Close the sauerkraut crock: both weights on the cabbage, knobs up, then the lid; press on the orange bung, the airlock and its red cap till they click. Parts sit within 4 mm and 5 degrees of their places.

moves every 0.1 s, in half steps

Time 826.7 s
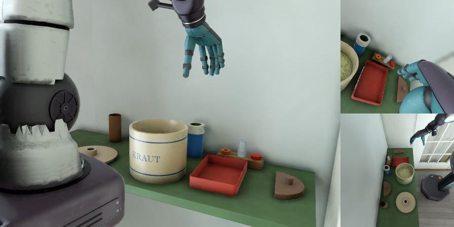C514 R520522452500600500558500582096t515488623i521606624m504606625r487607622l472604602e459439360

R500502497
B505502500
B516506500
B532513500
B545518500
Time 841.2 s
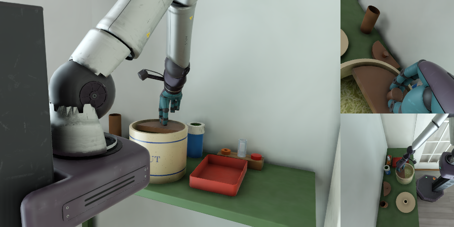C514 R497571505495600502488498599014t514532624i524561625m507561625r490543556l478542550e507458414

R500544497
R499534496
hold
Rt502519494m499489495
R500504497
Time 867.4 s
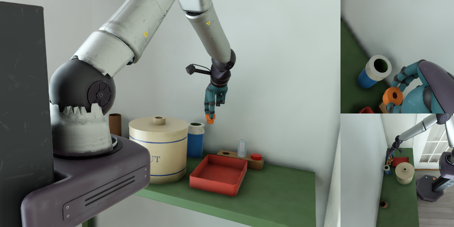C514 R536564516500600500501500600027t514526624i524568625m505569625r490542556l478541551e502462426

R385438446500526500500
R382444446500526500500
R381448444500528500500
R377454443498528501500
R377462443498528501500
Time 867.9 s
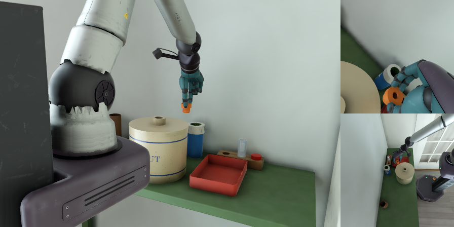C514 R513553505500600500520500598027t514526624i524568625m505569625r490542556l478541551e479447415

R381476444500526500500
R392494448500524500500
R419514461500520500500
R448528474498514501500
R475526487
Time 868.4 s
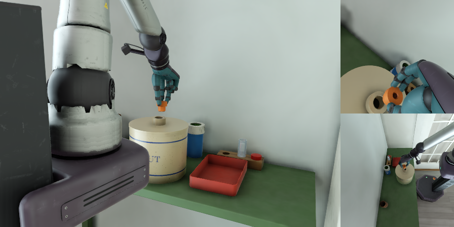C514 R493551496500600500535500594027t514526624i524568625m505569625r490542556l478541551e461442407

R490518495500504500500
R497508497500502500500
hold
hold
hold
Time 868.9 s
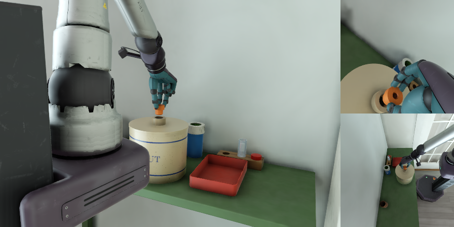C514 R492554495500600500537500593027t514526624i524568625m505569625r490542556l478541551e460443409

R500504494503500500500
R499510493504500499500
R499516493
R500520494
R500526497
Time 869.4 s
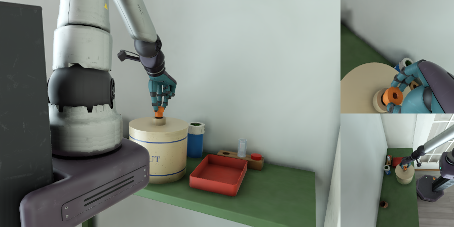C514 R492556495501600502537498593027t514526624i524568625m505569625r490542556l478541551e460443409

R502530496
R500534497
R502534496
R500532497
R500530497
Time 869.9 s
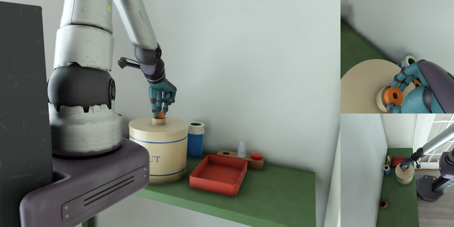C514 R492561495501600502537498593027t514526624i524567625m505569625r490542556l478541551e463444413

R499534496
R499540496
R500540494
R500534494
R500524494
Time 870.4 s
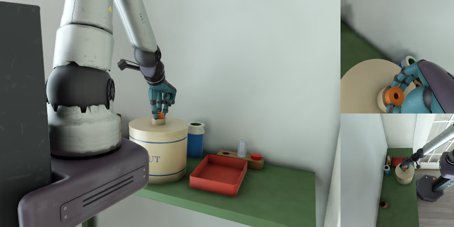C514 R492562495501600503537496593027t514525624i524566624m505568624r490542556l478541551e464445414

R499512493
R499504493
R499496493
R500496494
R500496494
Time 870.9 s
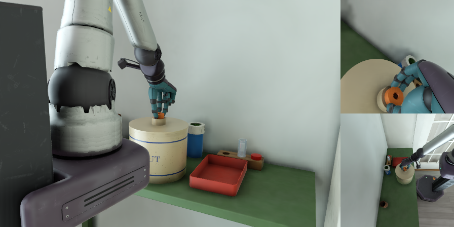C514 R492561495501600502537498593027t514525624i524567625m505568624r490542556l478541551e463444413

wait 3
R500500497t503527491i498487497m501488496r500501500
Rt501509498i499496499m500496499
R500502497t500499500i500501500m500501500r500499500
Rt500497500i500503500m499503500r500499500
R500500497t500496500i500505500m500505500
R500498497t500491500i500510500m500510500r500499504l500500503
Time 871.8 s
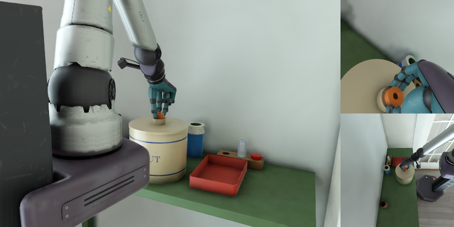C514 R492561495500600502537498593034t514522624i524570625m505572625r490542556l478541551e463444413

R500486497t501493500i500507500m501507500l500499503
R503472497t501496500m501502500r500499507l501498506
R520456501500508500500l500499503
R542452509500518500500t500501500r500500504l500500502
R577466518500530500500l500500502
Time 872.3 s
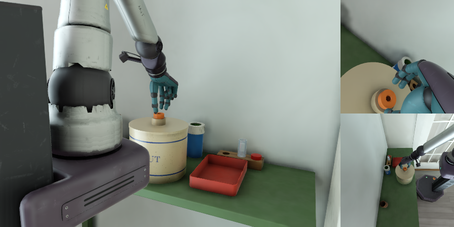C514 R494555496500600502540498592046t515516624i524577625m506577625r490540564l478540556e460443410

R606486528500538500500r500500502
R627510533500542500500
R635524534500544500500l501500501
R636536535500544500500l501500501
R635542534500544500500
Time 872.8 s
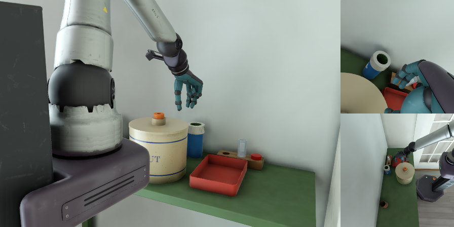C514 R514555502500600501561499579045t515516624i524577625m506577625r490540566l478540558e459450425

R634546535500544500500
R632548534500544500500
R632550534500544500500e519596608
R631552532500544500500e525606605
R629556534500544500500e531616600
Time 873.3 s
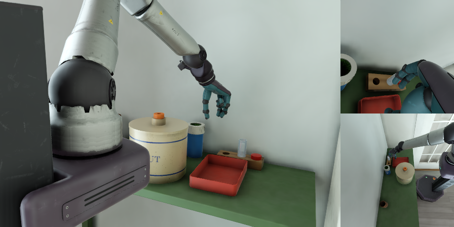C514 R543565510500600500584500555045t515516624i524577625m506577625r490540566l479540559e464466446

R627558533500544500500e543624590
R622562532502544499500
R611564528502540499500
R586560521500534497500
R560552514500526500500
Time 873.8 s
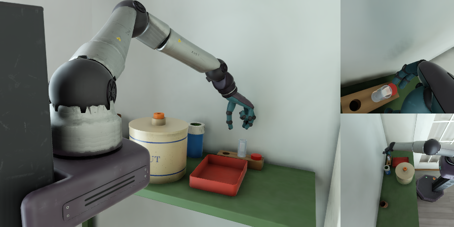C514 R567577517500600500596500528045t515516624i524577625m506577625r490540566l479540559e473491462

R532536507
hold
hold
hold
hold
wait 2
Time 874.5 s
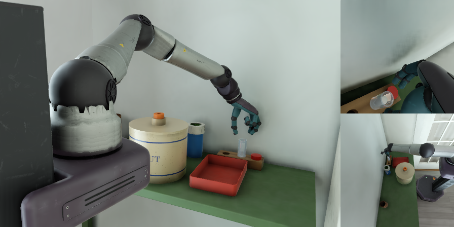C514 R571582519499600500598501522045t515516624i524577625m506577625r490540566l479540559e476498464

R502502496
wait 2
R502518496
R502536496
R500550497
R500552497
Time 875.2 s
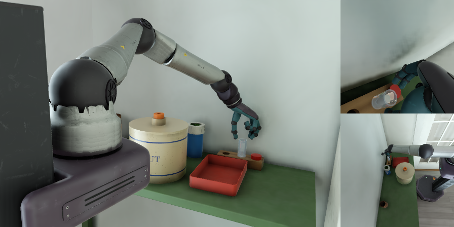C514 R571587518499600500598501522045t515516624i524577625m506577625r490540566l479540559e477500464

R500544497
R500538497
R500524497
hold
hold
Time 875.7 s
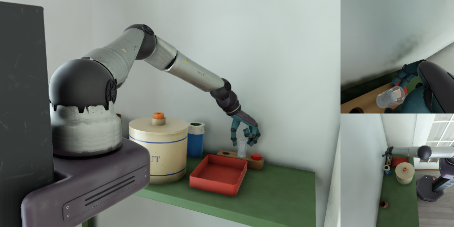C514 R571593518499600500598501522045t515516624i524577625m506577625r490540566l479540559e478504465

hold
hold
R500502497t500512500i500488500m500489500
R499504498
Rt500511500i500488500m500489500
Rt500506500m500496500
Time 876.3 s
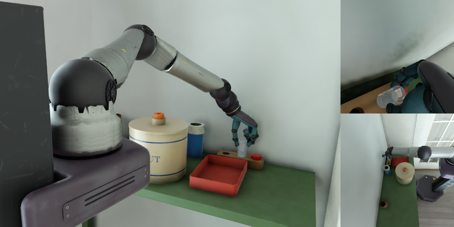C514 R571593519499600500598501522026t515525625i524566626m506566625r490540566l479540559e478504466

Rt501506498i499498499m500499499
Rt502519494i498492497m500493497r500500498l500500498
Rt503531488i497486495m500487494r500500497
R500498497t504531488i498484495m500485494l501500497
R500484497t504531487i498482494m500484493r500500497
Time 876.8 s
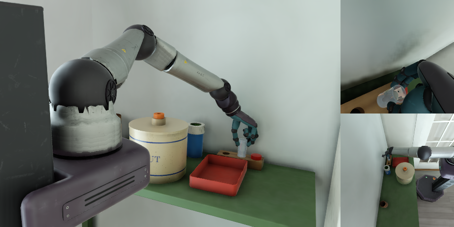C514 R571593519499600500598501522023t515528624i524566625m506566625r490540563l479540556e478504466

R502466496t504531488m499484494r500500497l501501498
R500440497l500500498
R498420494r500500497l500500498
R482398492500494500500
R464384486500486500500r500501497l500501498
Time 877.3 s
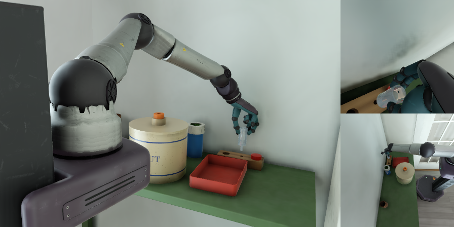C514 R570579518500600500597500523022t515528624i525565625m505566625r490540559l479540553e476497463

R436384478500480500500
R413394472500476500500
R392410467500476500500i496483494r500501498l500501499
R381422463500476500500e413400435
R375430460500476500500
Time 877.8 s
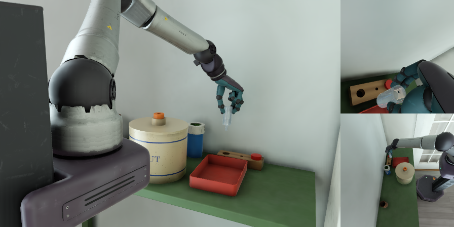C514 R551559513500600501592500538023t515528624i524566625m505566625r490542556l478542551e463474453

R373434459498476501500r500502499l500500499
R371438461498476501500
R370438459498476501500
R370440459498476501500
R368442458500476500500
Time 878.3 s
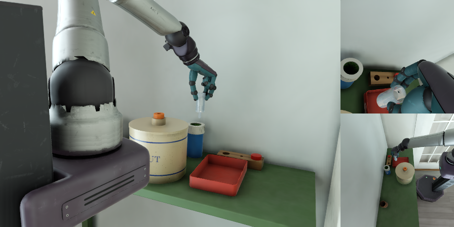C514 R525546505500600500585500553023t515528624i524566625m505566625r490543556l478542551e447458435

R368444458500476500500
R367450459500476500500
R370458459498476501500
R375470463498478501500
R402492469498482501500
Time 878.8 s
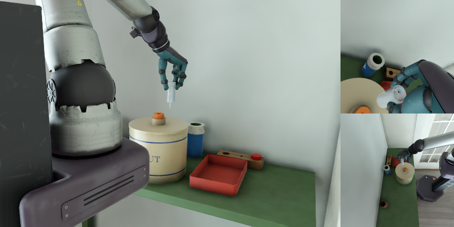C514 R499538497500600500575499566023t515528624i524566625m505566625r490543556l478542551e436448413

R429510476498486501500
R461518486
hold
hold
R500502497
hold
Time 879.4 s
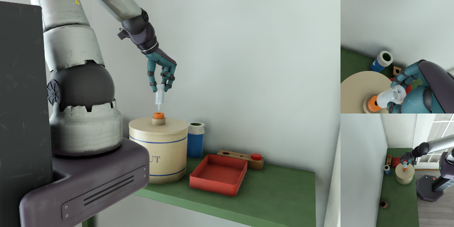C514 R492540495500600500572500570023t515528624i524566625m505566625r490543556l478542551e434447407

hold
R500504497502498499500
R499508496503498497500
R498516494
R499520496
R500526497
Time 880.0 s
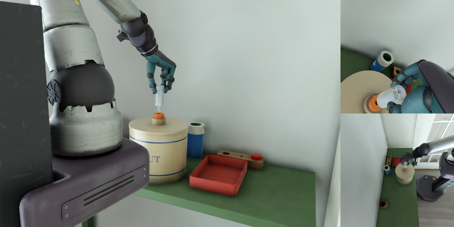C514 R492541495501600501571499570023t515528624i524566625m505566625r490543556l478542551e433447407

R502530496
R502534496
R502536496
R500534497
R500532497
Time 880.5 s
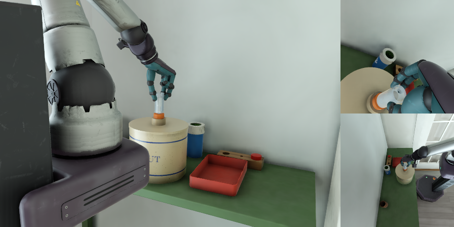C514 R492548495501600501571499570023t515528624i524566625m505566625r490543556l478542551e433449411

R502528499
R500532497
R500532497
hold
R500518494
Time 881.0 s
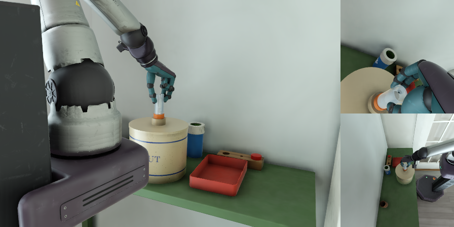C514 R492549495501600502571498570022t515527624i524564624m505565624r490543556l478542551e433449413

R500508494
R500500494
R502494496
hold
R502496496
